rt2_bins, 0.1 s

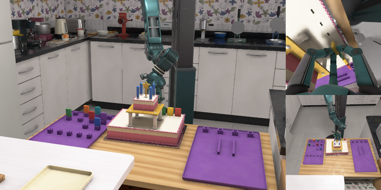R 96 390 123, -3 -5 -100, -99 -11 3, 4, tips 0 -7 148, 15 9 152, -6 3 148. Base. Camera 347 1959 653, -11 -95 -29, -99 12 1

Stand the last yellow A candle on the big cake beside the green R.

0 128 128 128 128 128 128 250 128 128 128 128 128 128 128 128 128 128 128 128
